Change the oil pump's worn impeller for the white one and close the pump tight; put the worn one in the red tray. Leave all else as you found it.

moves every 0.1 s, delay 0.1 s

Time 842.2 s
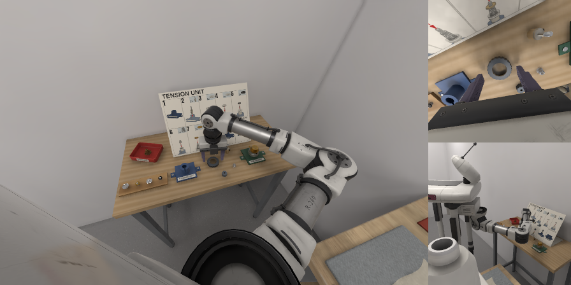C546 R499633354500600499599500512072e575581307 E521545

R500517501
R500514500
R500508500
hold
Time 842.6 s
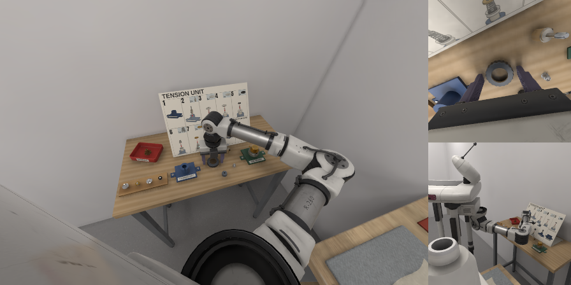C546 R499640354500600499599500512072e575584307 E521545

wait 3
R500500500500500500460
R500500500500500500460
R500500500500500500460
R500500500500500500460
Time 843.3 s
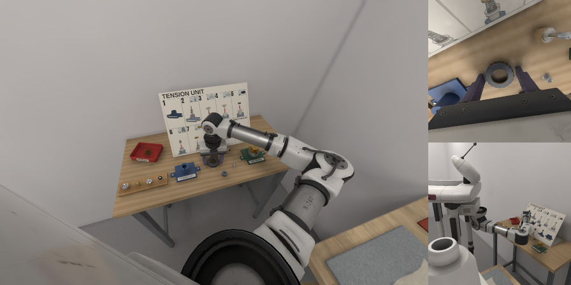C546 R499640354500600499599500512060e575584307 E521545

R500500500500500500490
R500500500500500500490
R500494500500500500490
R500485500
R503474501
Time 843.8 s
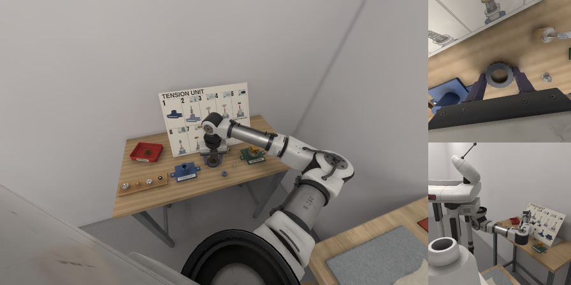C546 R499639354500600499599500512057e575583307 E521545

R509463502
R519460504e508479490
R528465506e510481486
R536476508e512487482
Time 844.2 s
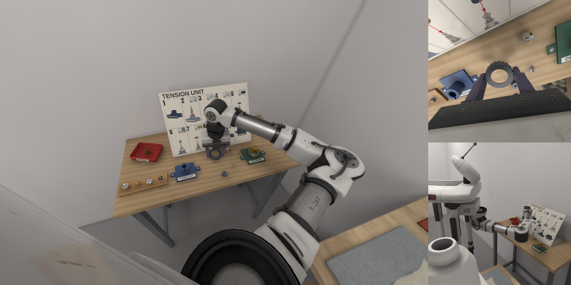C546 R505624356500600499599500512057e578575303 E521545

R542489509500499500500e514495479
R546497510
R547500511
R547501511
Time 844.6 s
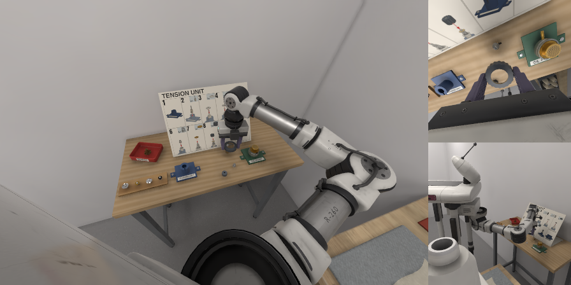C546 R521618359500600499599500513057e583574296 E521545

R547500511e510500482
R545501510e507499486
R540505509500500499500e506501488
R528510507
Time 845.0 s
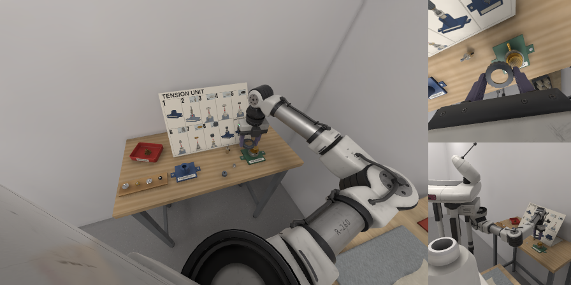C546 R543619364500600499599501513057e588575287 E521545

R513513503
R503512500
hold
R499501500
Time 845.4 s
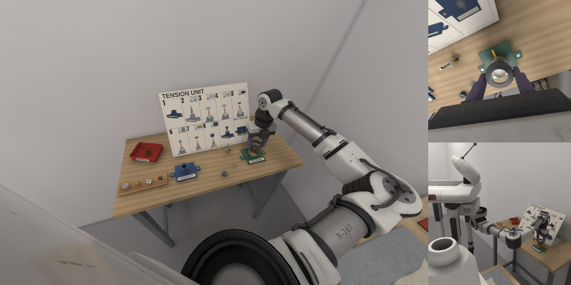C546 R548624365500600499599500513057e588577286 E521545

hold
hold
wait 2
R501502501
R501503501
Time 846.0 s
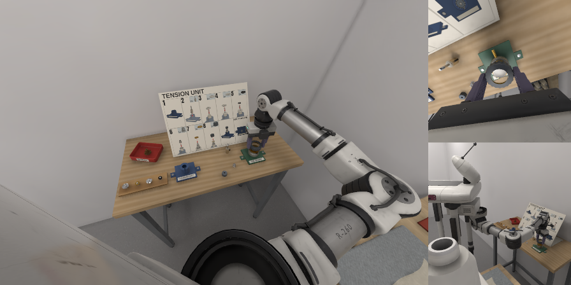C546 R548624365500600499599500513057e588578286 E521545

R500505500
R500505500
R500505500
R500505500
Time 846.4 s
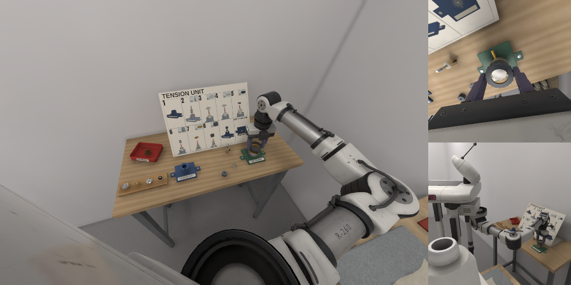C546 R548626366500600499599500513057e588579286 E521545

R500506500
R500506500
R500505500
R500505500
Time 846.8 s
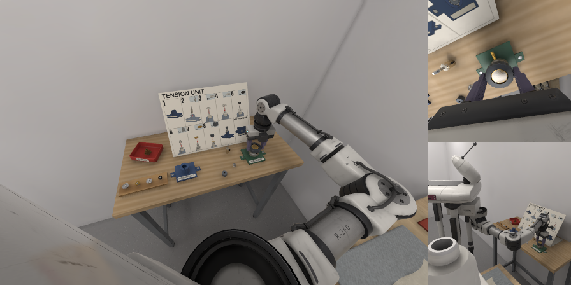C546 R548628366500600499599500513057e589580286 E521545

R500505500
R500506500
R500506500
R500504500
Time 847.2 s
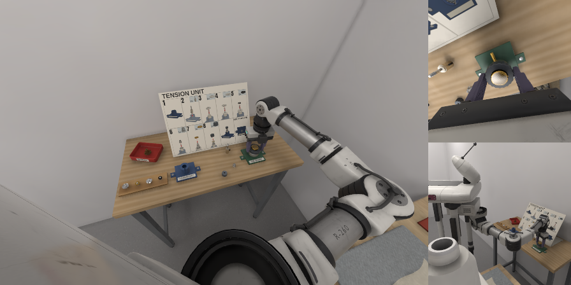C546 R548630366500600499599500513057e589581286 E521545

R500500500
hold
hold
hold
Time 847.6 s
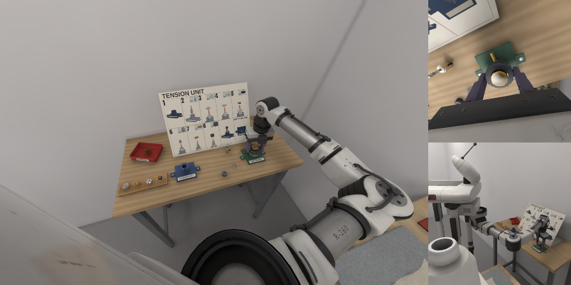C546 R548631366500600499599500513057e589582286 E521545

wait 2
R500500500500522500500
R500501500500544500500e500502500
R500501500500552500500
R500501500500553500500e500499500
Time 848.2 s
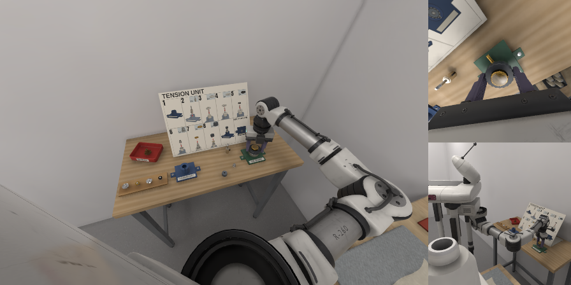C546 R548631366500600499598500481057e589582286 E521545

R501501500500553500500
R501501500500553500500e500500500
R501501500500553500500
R501501500500554500500e500500500
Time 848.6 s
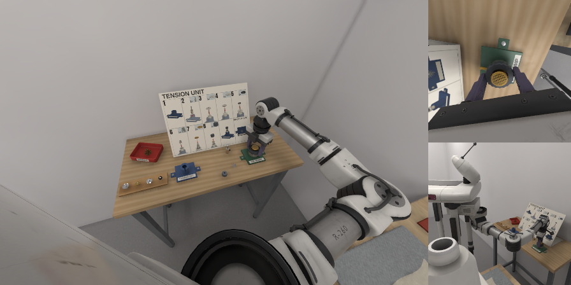C546 R548631366500600499555499416057e589582286 E521545

R501501500500554500500
R501501500500553500500e500500500
R501501500500553500500
R501501499500553500500e500499500
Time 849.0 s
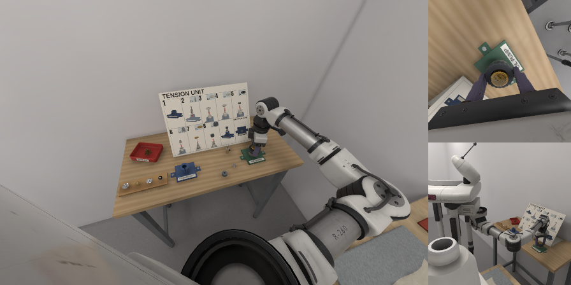C546 R548631366500600499478499402057e589582286 E521545

R501501499500553500500
R501501499500553500500e500499500
R501501499500554500500
R501501499500554500500e500499500
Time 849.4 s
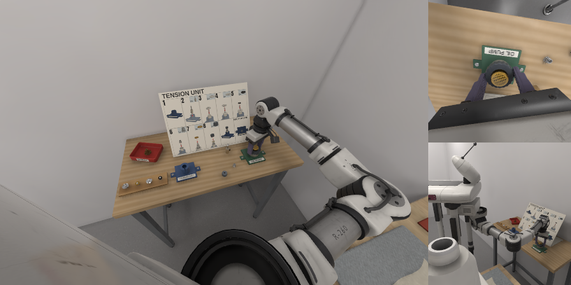C546 R548631366500600499415500447057e588582286 E521545

R501501499500553500500
R500501499500553500500
R500501498500553500500e500500500
R500501498500553500500
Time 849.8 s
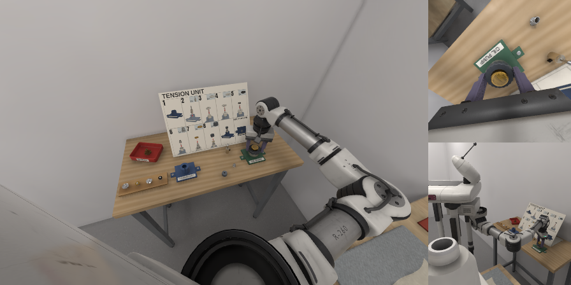C546 R548631366500600499403500525057e588583286 E521545

R500501499499553500500
R500501499499553500500e500500500
R500501499500553500500
R500501499500553500500e500499500
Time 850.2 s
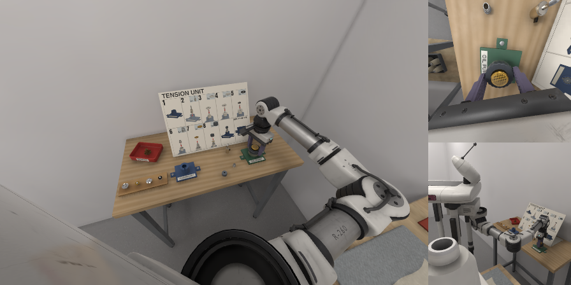C546 R548631366500600499450501587057e588583286 E521545

R500501499500553500500
R499501499500554500500e500501500
R499501499500554500500
R499501500500549500500e500501500
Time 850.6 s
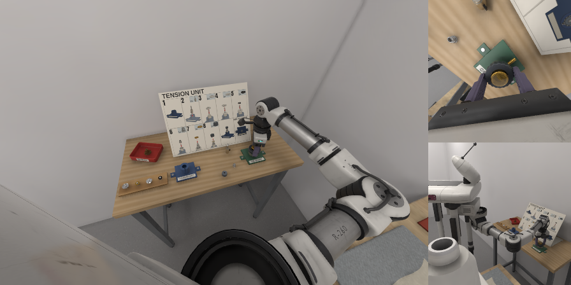C546 R548631366501600499538501593057e588583286 E521545

R500501500500531500500
hold
hold
hold
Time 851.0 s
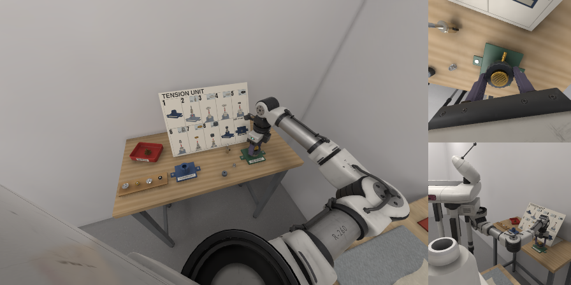C546 R548631366500600499569501572057e588583286 E521545

R500501500500500500510
R500501500500500500509
hold
hold
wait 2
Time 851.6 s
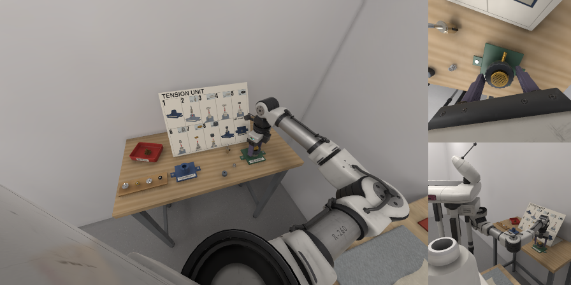C546 R548631366500600499569501572066e588583286 E521545

R500499500500487500500
R500499500500465500500e500499500
R499499500500450500500
R500500500500446500500e500499500
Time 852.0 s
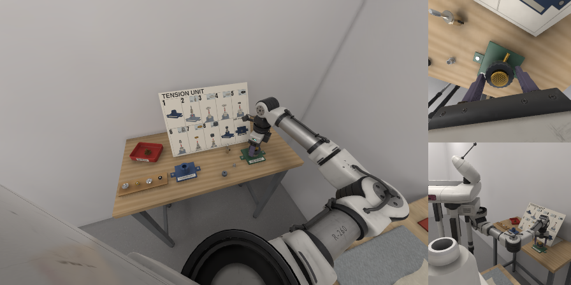C546 R548631366500600499550501587066e588583286 E521545

R500500500500445500500
R500500500500445500500e500498500
R500500500500445500500
R500500500500445500500e500498500
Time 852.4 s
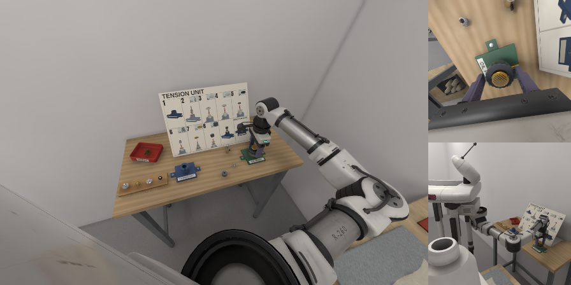C546 R548631366500600499471501596066e588583286 E521545

R500500500500445500500
R500500500500445500500e500499500
R500500500499445500500
R500500500499445500500e500499500
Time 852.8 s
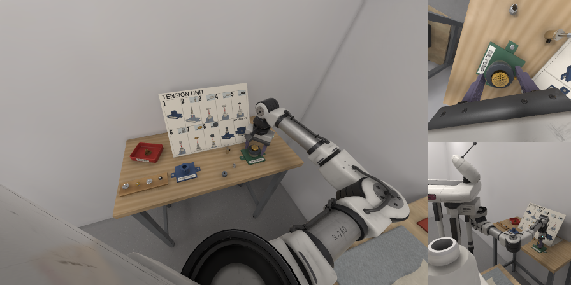C546 R548632366500600499406500533066e588584286 E521545

R500500500500445500500
R500500500500445500500e501498499
R500500500500445500500
R500500500500445500500e500499500
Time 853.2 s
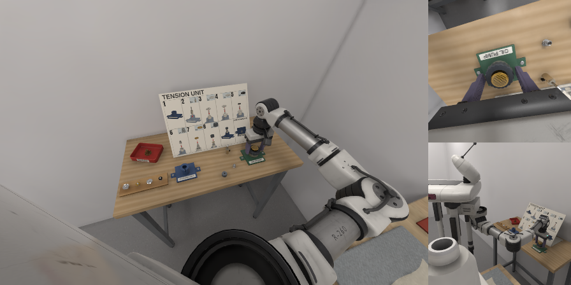C546 R548630366500600499412500453066e589582286 E521545

R500499500500445500500
R500501500500445500500e500498500
R500501500500445500500
R500500500500445500500
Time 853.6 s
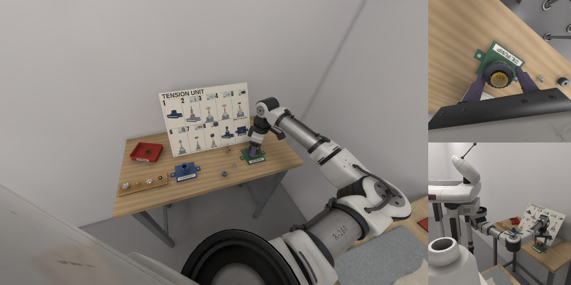C546 R548631366500600499465499406066e589583286 E521545

R500500500500445500500e500500500
R500500500500446500500
R500500500500446500500e500498500
R500500500501445500500
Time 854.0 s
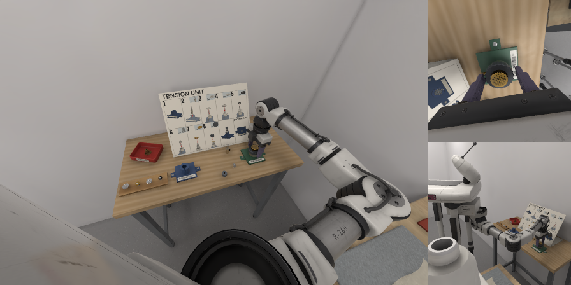C546 R548631366500600498554499416066e588583286 E521545

R500500500501445500500e500499500
R500500500500445500500
R500500500500445500500e500499500
R500500500500445500500
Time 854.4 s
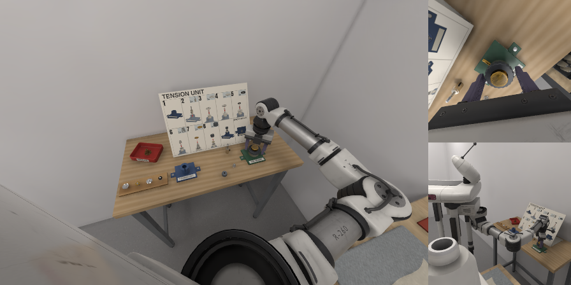C546 R548631366500600499596500473066e589583286 E521545

R501500500500457500500
R500500500500479500500
hold
hold
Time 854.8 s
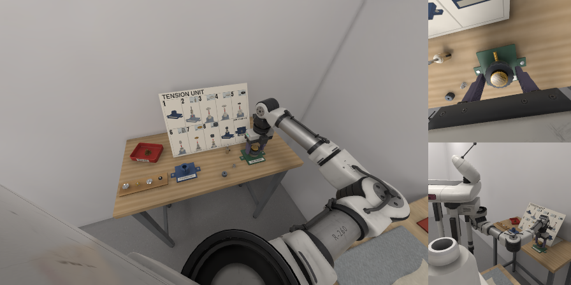C546 R548632366500600499595500532066e588583286 E521545

hold
R500500500500500500460
R500500500500500500460
R500500500500500500460
R500500500500500500460
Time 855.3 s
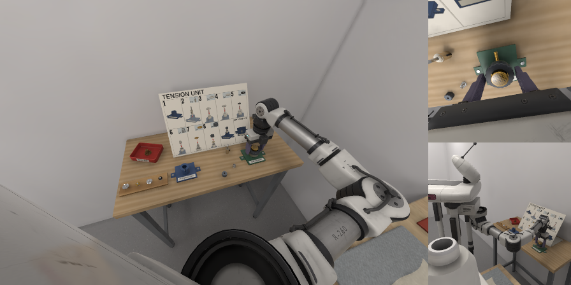C546 R548632366500600499595500532058e589583286 E521545

R500500500500500500490
R500500500500500500490
R500500500500513500490e500495501
R500500500500535500500
R500500500500549500500
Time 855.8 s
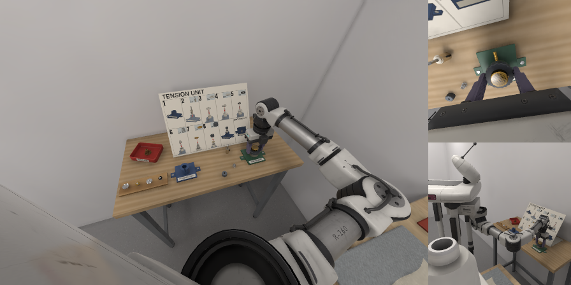C546 R548631366500600499597500525057e589581286 E521545

R500500500500554500500e500499500
R500500500500555500500
R500500500500555500500
R501500500500555500500e500500500
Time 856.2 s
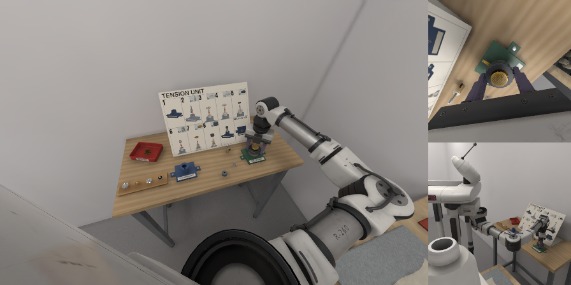C546 R548631366500600499586499450057e589582286 E521545

R501500500500555500500
R501500500500555500500e500499500
R501500500500555500500
R501500500500556500500e500501500
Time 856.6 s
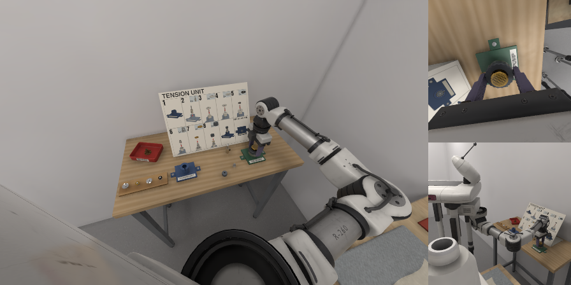C546 R548631366500600499512499401057e588582286 E521545

R501500500500556500500
R501500499500555500500e500499500
R501500499500555500500
R501500499500555500500e500499500
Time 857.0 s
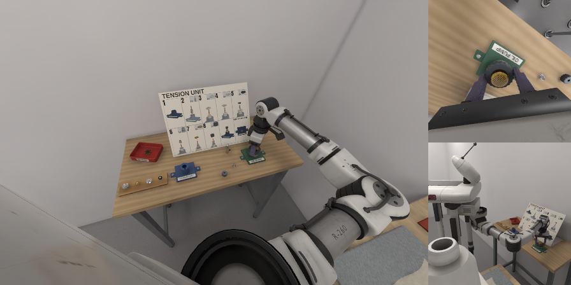C546 R548631366500600499442499418057e588583286 E521545

R501500499500555500500
R501500499500555500500e501499498
R501500499500555500500
R500500499500555500500
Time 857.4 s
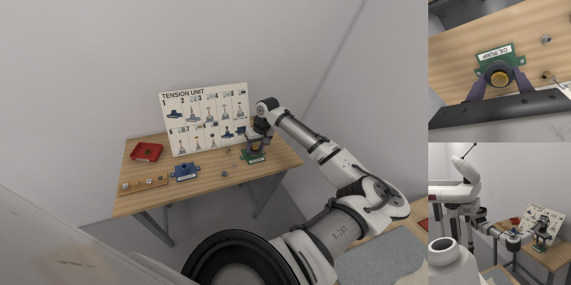C546 R548631366500600499401500487057e588583286 E521545

R500500499500555500500e500500500
R500500499500555500500
R500500499500555500500e500499500
R500500499500555500500
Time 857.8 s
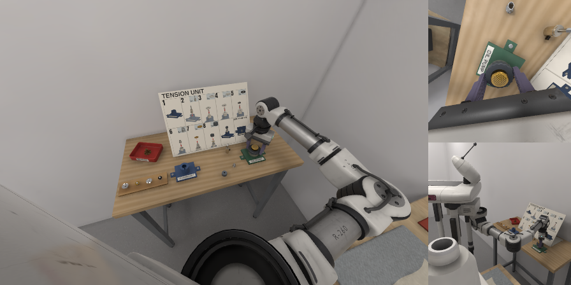C546 R548631366500600499431501572057e588583286 E521545

R500500499500555500500e500499500
R500500499500555500500
R500500499500555500500
R499500499500555500500e500501500
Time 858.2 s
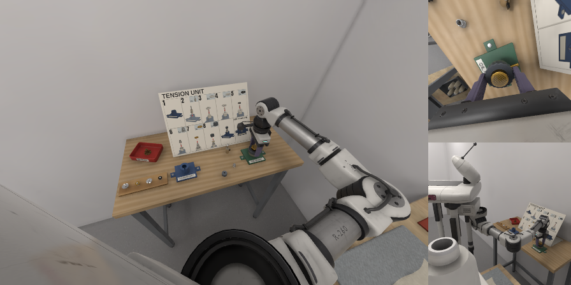C546 R548631366500600499496501600057e589583286 E521545

R499500500500555500500
R499500500500542500500e500500500
R500500500500521500500
hold
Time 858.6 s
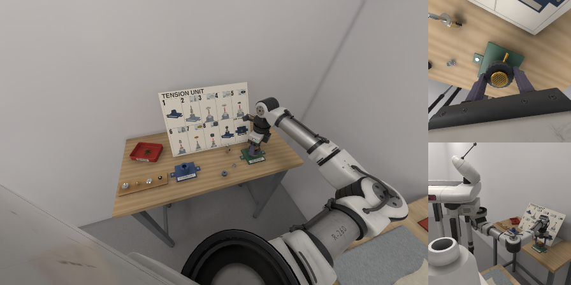C546 R548631366501600499565500576057e588584286 E521545

hold
R500500500500500500510
hold
hold
hold
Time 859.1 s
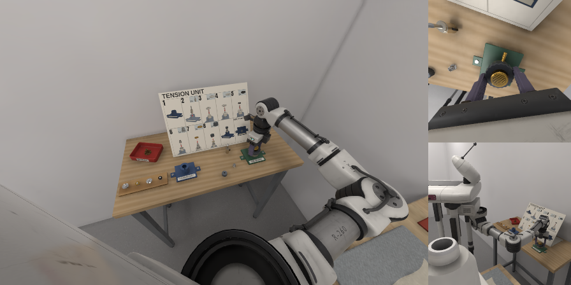C546 R548631366501600499569500572057e588584286 E521545

hold
hold
R500500500500496500500
R500500500500477500500
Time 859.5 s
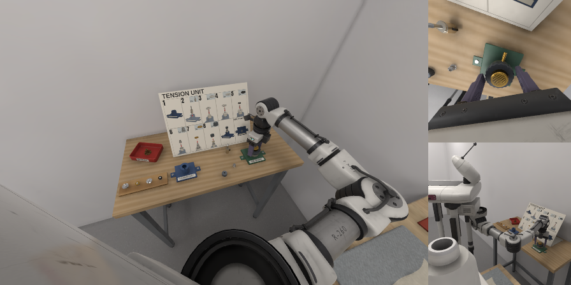C546 R548631366500600499567500574067e588584286 E521545

R500500500500456500500e500499500
R500500500500447500500
R500500500500445500500e500498500
R500500500500445500500
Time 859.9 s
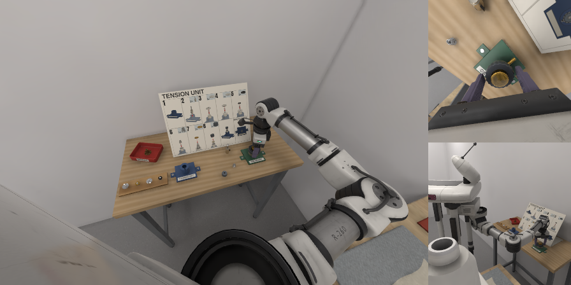C546 R548632366500600499512501599067e588584286 E521545

R500500500500445500500e500498500
R500500500499445500500
R500500500500445500500e500498500
R500500500500445500500
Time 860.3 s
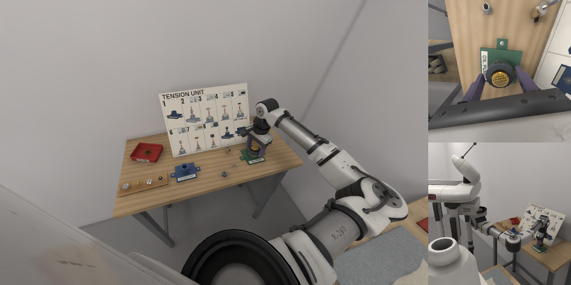C546 R548632366500600499435501576067e588584286 E521545

R500500500500445500500
R500500500500445500500e500498501
R500500500500445500500
R500499500500445500500e500497500
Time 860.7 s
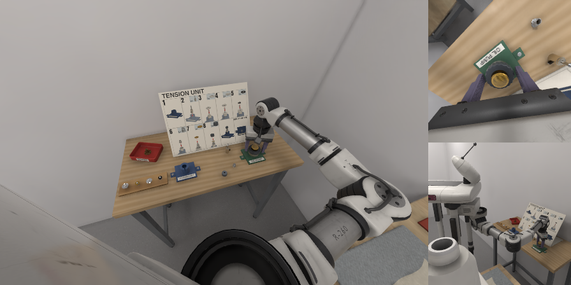C546 R548630366500600499400500503067e589582286 E521545

R500499500500445500500
R500501500500445499500
R500502500500445499500e500501500
R500500500500445500500
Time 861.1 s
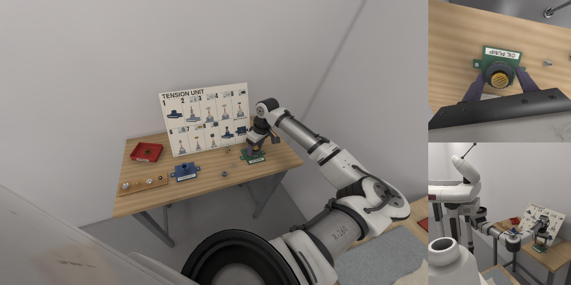C546 R548632366500600499438500421067e588583286 E521545

R500499500500445500500e500498500
R500499500500445500500
R500500500500445500500e500499500
R500501500500446500500
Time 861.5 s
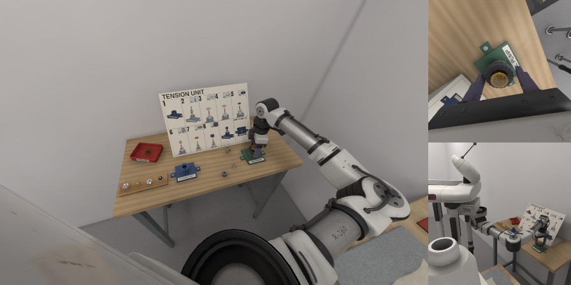C546 R548632366500600499506499400067e589583286 E521545

R500500500500446500500e500499500
R500500500500445500500
R500500500500445500500e500498500
R500500500500445500500
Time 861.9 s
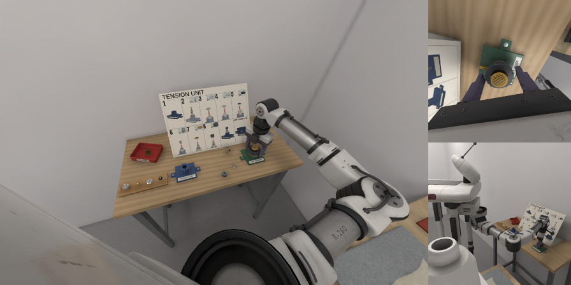C546 R548632366500600499577499436067e588584286 E521545

R500500500500445500500e501498499
R500500500500445500500
R500499500500449500500e500498500
R500499500500468500500
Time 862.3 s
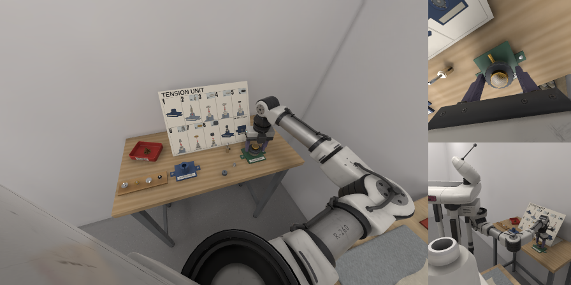C546 R548630366500600499598500522067e588581286 E521545

R500501499500488500500
R500501500
hold
R500499500500501500460
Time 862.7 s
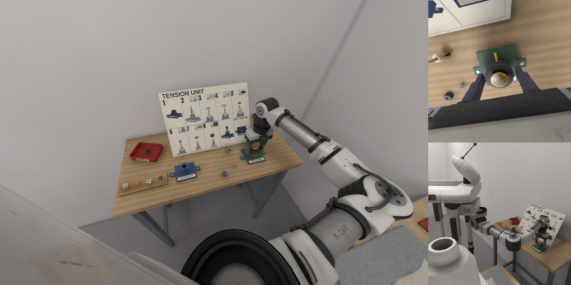C546 R548631366500600499595500532067e588582286 E521545

R500500500500501500460
R500500500500500500460
hold
R500500500500500500460
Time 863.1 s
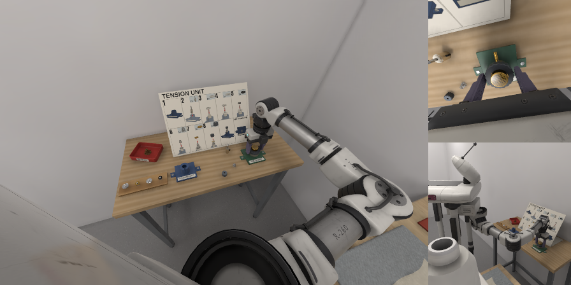C546 R548631366500600499595500532057e589582286 E521545

R500500500500500500490
R500500500500504500490
R500500500500523500490
R500500500500543500500e500501500
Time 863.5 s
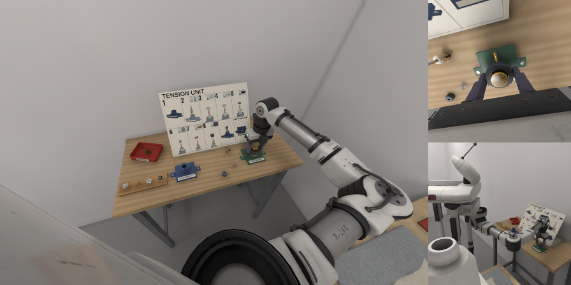C546 R548631366500600499598500518056e588582286 E521545

R500500500500553500500
R500500500500555500500e500500500
R500500500500555500500
R501500500500555500500e500500500
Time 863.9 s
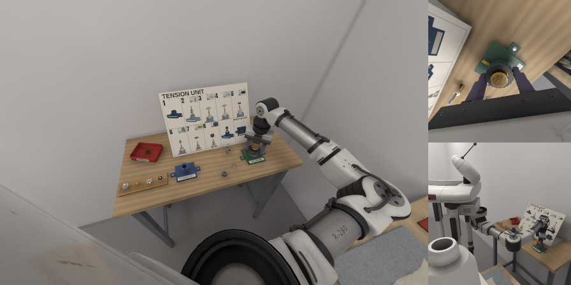C546 R548631366500600499581499441056e588583286 E521545

R501500500500555500500
R501500500500555500500e500499500
R501500500500555500500
R501500500500555499500e500500500
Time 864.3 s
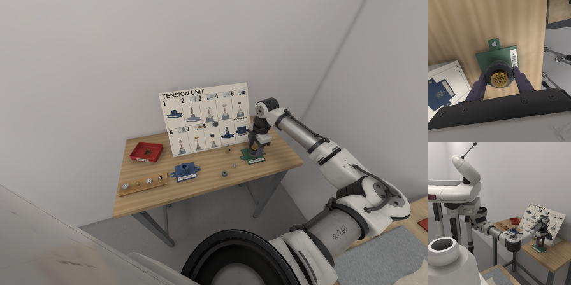C546 R548632366500600499511499401056e589583286 E521545

R501500500500556499500e500499500
R501500499500556500500
R501500499500555500500e500500500
R501500499500555500500
